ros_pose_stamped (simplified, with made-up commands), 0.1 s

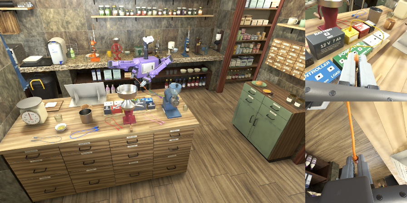R 265 -294 211, -23 -31 -92, 80 -59 0, 11. L 517 -265 202, 39 -84 -37, -91 -42 1, 11. Base. Camera 2223 -983 1128, -76 38 -53, 44 90 1
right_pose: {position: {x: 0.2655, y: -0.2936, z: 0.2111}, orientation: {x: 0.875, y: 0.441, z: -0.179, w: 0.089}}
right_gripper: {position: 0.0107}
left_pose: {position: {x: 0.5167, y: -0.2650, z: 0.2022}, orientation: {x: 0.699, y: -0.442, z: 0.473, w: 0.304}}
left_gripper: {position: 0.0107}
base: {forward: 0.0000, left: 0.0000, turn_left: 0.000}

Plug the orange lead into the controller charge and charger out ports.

right_pose: {position: {x: 0.2642, y: -0.2946, z: 0.2107}, orientation: {x: 0.875, y: 0.441, z: -0.178, w: 0.089}}
right_gripper: {position: 0.0000}
left_pose: {position: {x: 0.5155, y: -0.2669, z: 0.2021}, orientation: {x: 0.699, y: -0.443, z: 0.473, w: 0.303}}
left_gripper: {position: 0.0000}
base: {forward: 0.0000, left: 0.0000, turn_left: -0.073}
